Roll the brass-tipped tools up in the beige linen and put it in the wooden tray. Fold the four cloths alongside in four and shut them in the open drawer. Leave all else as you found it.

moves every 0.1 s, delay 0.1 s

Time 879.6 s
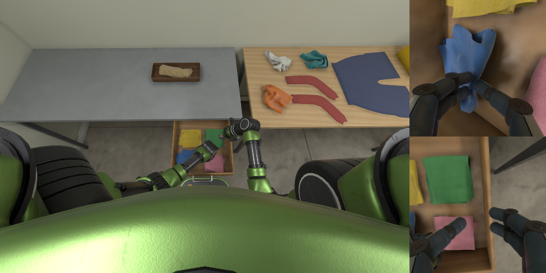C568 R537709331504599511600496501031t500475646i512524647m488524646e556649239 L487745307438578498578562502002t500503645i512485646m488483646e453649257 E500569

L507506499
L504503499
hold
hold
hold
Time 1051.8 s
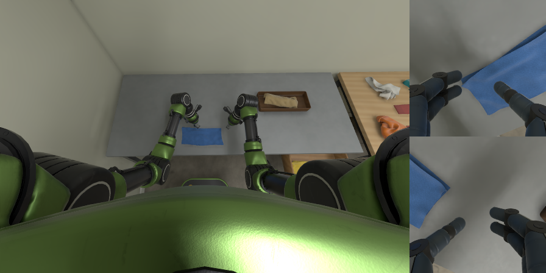C568 R546703355510595530569472567033t500474646i512525647m488525647e555649264 L481708357491597521576520439044t500531645i512470647m488470647e451647273 E500569

R519488489497521499500 L514499493499480494500
R519489489496522499500 L514500493498480494500
R519489489496522499500 L514500493498481494500
R519489489495522499500 L514500493498481495500
R519489488495522500500 L515501492499481495500
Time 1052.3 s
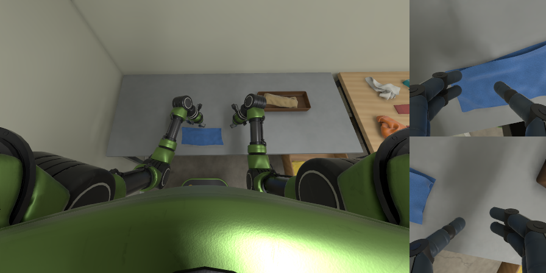C568 R554699351518596521585474546033t500474646i512525647m488525647e556649262 L487708355494599516591512460044t500531645i512470647m488470647e451647270 E500569

R519490487495522500500 L515502492499480494500
R520490487496522499500 L515502491499480494500
R520490487496521499500 L514503491498481494500
R518491487496520499500 L513503492498482495500
R516492488496517499500 L513503493499484495500
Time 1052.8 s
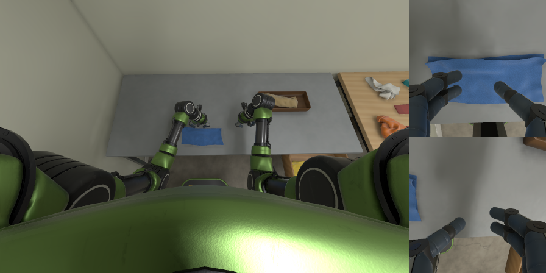C568 R563695346523597507596476517033t500474646i512525647m488525647e557649260 L493709351497599512599504490044t500531645i512470647m488470647e450649265 E500569

R512494491497513499500 L510503494499488497500
R508495494498509499500 L506503495500492498500
R504497496 L503501497
L501500498500498499500
R500499499500501500500
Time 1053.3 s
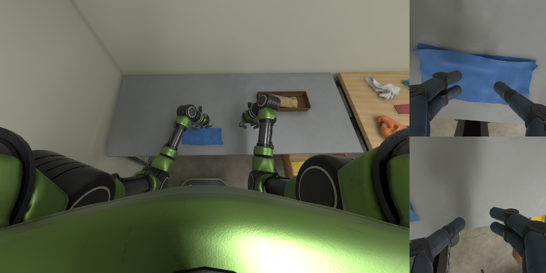C568 R566693343525597501597475505033t500474646i512525647m488525647e557649259 L496710350499599511600501501044t500531645i512470647m488470647e450649262 E500569

hold
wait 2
L500501499
L500504498
L500509497499500500500
L500514496498500500500
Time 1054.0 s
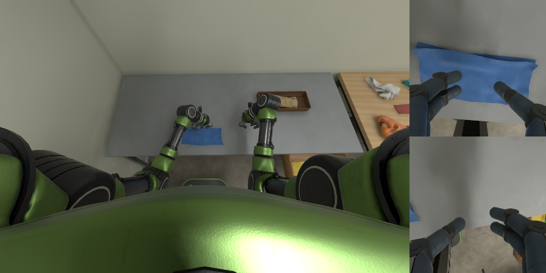C568 R566693343525597500597475504033t500474646i512525647m488525647e557649259 L496711350499599510600500502044t500531645i512470647m488470647e450649262 E500569

L499518495497499500500
L499521494497499500500
L499522493497499499500
L499523493497499499500
L499523493497499499500
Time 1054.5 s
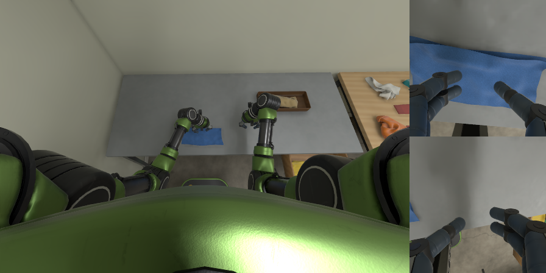C568 R566693343525597500597475505033t500474646i512525647m488525647e557649259 L496719348499600506600500503044t500531645i512470647m488470647e450649263 E500569

L500523493497499500500
L500522494497499500500
L500519494497500500500
L500514496
L500509497
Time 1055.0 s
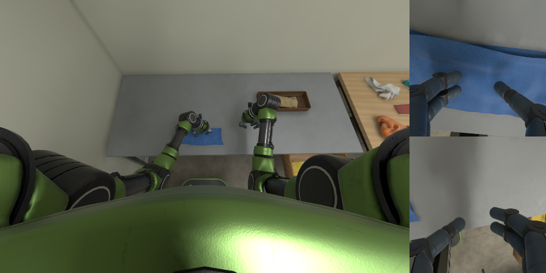C568 R566693343525597501597475505033t500474646i512525647m488525647e557649259 L496728345500600502600500504044t500531645i512470647m488470647e451648265 E500569

hold
L499502498
L499500499500499500500
L499500499
hold
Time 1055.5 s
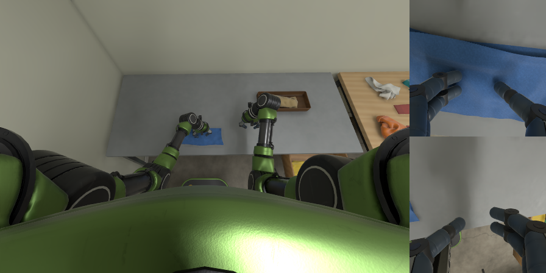C568 R566693343525597500597475505033t500474646i512525647m488525647e557649259 L496731345500600501600500504044t500531645i512470647m488470647e451648266 E500569

hold
L500500499
L500501499
L500502499
L500502499
L500502499
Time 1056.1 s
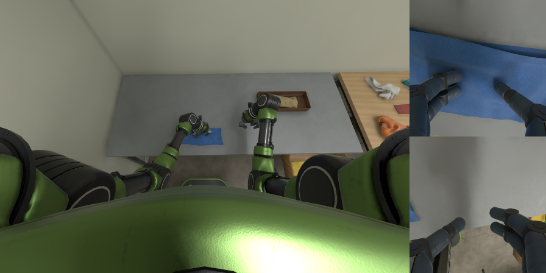C568 R566693343525597500597475505033t500474646i512525647m488525647e557649259 L496731345500600501600500504044t500531645i512470647m488470647e451648266 E500569

L500503499
hold
hold
R500500499
hold
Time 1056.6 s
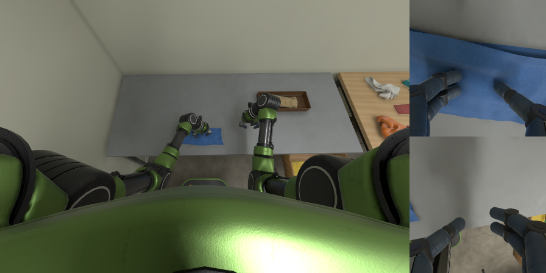C568 R566693343525597501597475505033t500474646i512525647m488525647e557649259 L496732345500600501600500504044t500531645i512470646m488470646e451648267 E500569

hold
Lt500495500i500505500m500505500
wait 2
Lt500496500i500505500m500504500
L499503498t500496500m500504500
Lt500496500i500504500m500504500
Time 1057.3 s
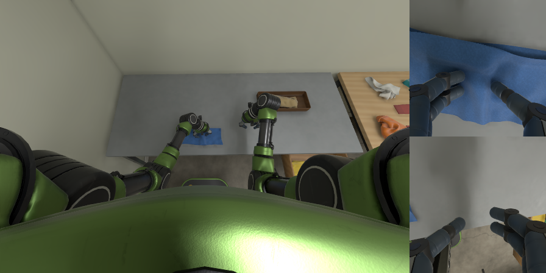C568 R566693343525597500597475505033t500474646i512525647m488525647e557649259 L496732345500600501600500504035t500526645i512475646m488475646e451648267 E500569

Lt500496500i500504500m500504500
Lt500496500i500504500m500504500
Lt500496500i500504500m500504500
Lt500496501i500504501m500504501
Lt500496501i500504501
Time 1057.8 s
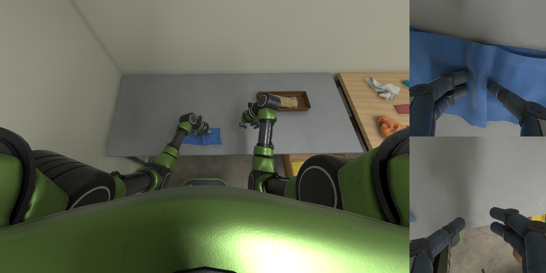C568 R566693343525597501597475505033t500474646i512525647m488525647e557649259 L497732345500600501600500504024t500521645i512480646m488480646e451648267 E500569

Lt500496500i500504500m500504500
Lt500495500i500505500m500505500
L498503498t500495500i500505500m500505500
Lt500496500i500505500m500504500
Lt500495500i500505500m500505500
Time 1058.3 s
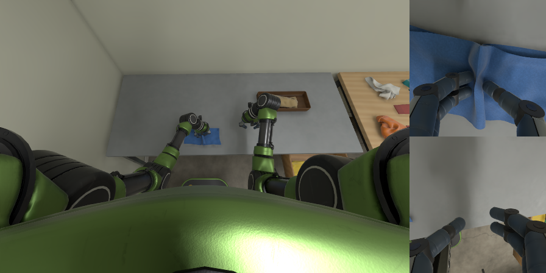C568 R566693343525597501597475505033t500474646i512525647m488525647e557649259 L497732345500600501600500504012t500515645i512486647m488486646e451648267 E500569

Lt500495500i500506500m500505500
Lt500499500i500506500m500505500
Lt500501500i500506500m500505500
L499503497i500507500m500506500
Li500502499m500506500
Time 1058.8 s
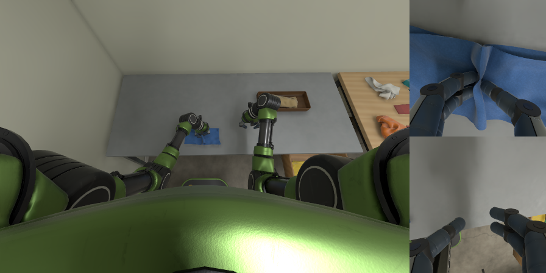C568 R566693343525597501597475505033t500474646i512525647m488525647e557649259 L496732345500600501600500504005t500513646i512491647m488491647e451648267 E500569

Lm500506500
L500503498m500507499
Lt500495498i500505498m500503498
L499502498t500492497i500508498m500504497
L499502498t500491496i500509497m500505497
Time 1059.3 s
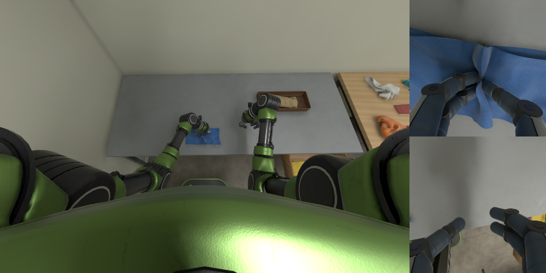C568 R566693343525597501597475505033t500474646i512525647m488525647e557649259 L496732345500600501600500504002t500514646i512493646m488496647e451648267 E500569

L499502498
hold
L499503498
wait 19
R499500500500501500500 L499501498
R498501500500503500500 L499499498
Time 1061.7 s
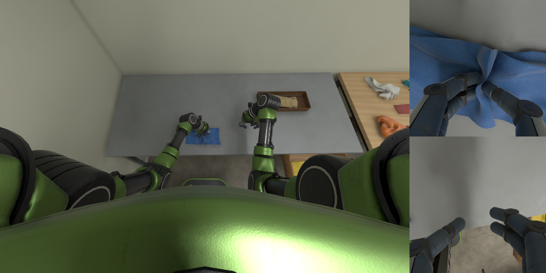C568 R566693343525597501597475505033t500474646i512525647m488525647e557649259 L496732345500600501600500504000t500513645i512495646m488496646e451648267 E500569

R496502501501505500500 L499494498499500501500
R494503502501508501500 L500488498
R493505502501511501500 L500482498500500502500
R491506503501513501500 L500478498500500502500
R491507503501513501500 L500476498500500503500
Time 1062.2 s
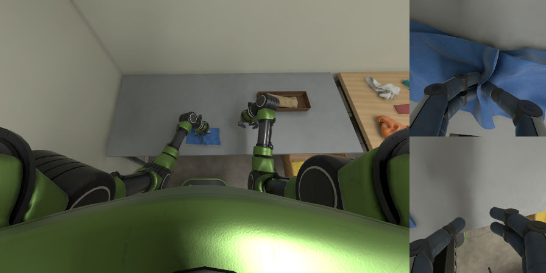C568 R565694344524597499597476496033t500474646i512525647m488525647e557649259 L496729345499600500600501504000t500513645i512496646m488496646e451648265 E500569

R490507504501513501500 L500476499
R491507504501514501500 L500476499500500503500
R491507504501514502500 L499476499
R491506503501514502500 L500476499499500503500
R490506503501514502500 L500476499
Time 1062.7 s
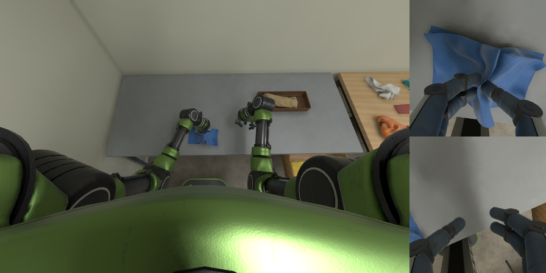C568 R561698346522597495595478477033t500474646i512525647m488525647e556649259 L496719344495600500600505504000t500513645i512496646m488496646e451649264 E500569

R490507503501514501500 L500476499499500503500
R491507503501514501500 L500476499
R491507503501514501500 L500476499500500503500
R491507504501514501500 L500476499
R491507504501514501500 L500476499500500502500
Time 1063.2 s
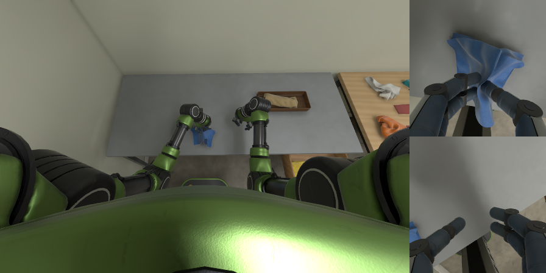C568 R557701347519598492588480458033t500474646i512525647m488525647e556649258 L496709344492600499600508504000t500513645i512496646m488496646e451649264 E500569

R491507504501514501500 L499476499500500502500
R491507503501514501500 L499476499499500503500
R491506503501514501500 L500476499
R491506503501513501500 L500478499499500503500
R492505503501511501500 L500480499
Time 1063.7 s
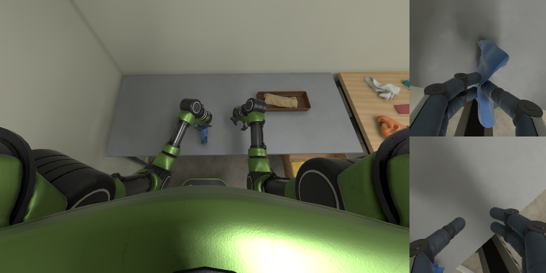C568 R554704349515598489578481440033t500474646i512525647m488525647e556649258 L496699344488599499599512504000t500513645i512496646m488496646e451648264 E500569

R494504502501508501500 L500484499
R496502501501506501500 L500489499500500501500
hold
R499500499
hold
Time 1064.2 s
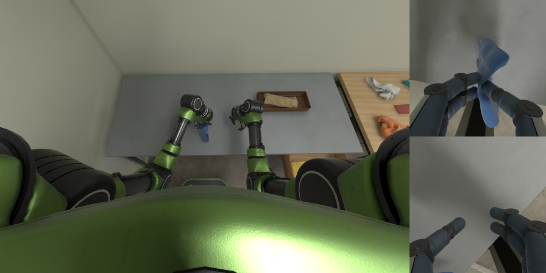C568 R551705350512599488571483431033t500474646i512525647m488525647e555649258 L496693344486599499599514504000t500513645i512496646m488496646e452648266 E500569

hold
hold
hold
hold
hold
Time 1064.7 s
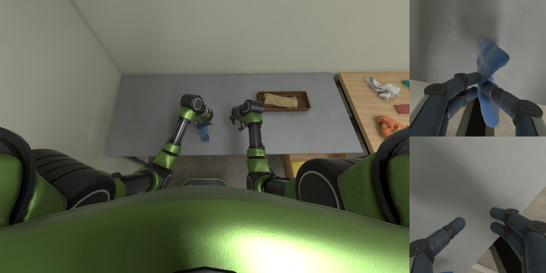C568 R551706350512599488570483431033t500474646i512525647m488525647e555649258 L496693344486599499599514504000t500513645i512496646m488496646e452648266 E500569

hold
hold
hold
hold
hold
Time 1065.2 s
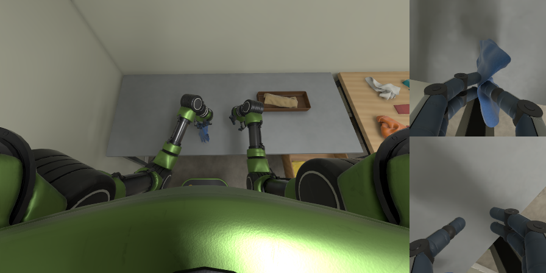C568 R551706350512599488570483431033t500474646i512525647m488525647e555649258 L496693344486599499599514504000t500513645i512496646m488496646e452648266 E500569

hold
hold
B500499500
B498494500
L500499499 B494485500
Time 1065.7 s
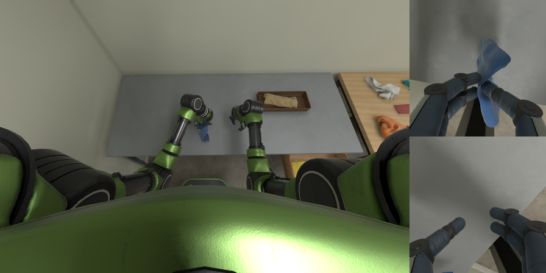C568 R551706350512599488570483431033t500474646i512525647m488525647e556649258 L496693344486599499599514504000t500513645i512496646m488496646e452648266 E500569

R501500498500500500500 B490475500
B487465500
L505498497 B484457500
B481451500
B479445499
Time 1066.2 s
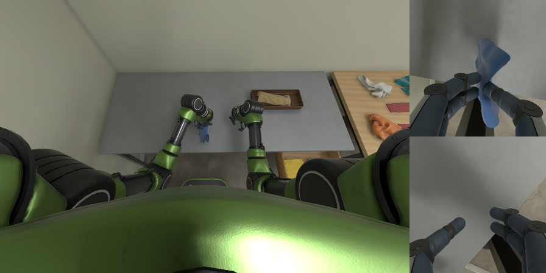C568 R552706350513598488570483431033t500474646i512525647m488525647e557649257 L497693344486599499599514504000t500513645i512496646m488496646e454648265 E500569

R500499500 B478441499
B477438500
B476437500
B476437500
B477439500
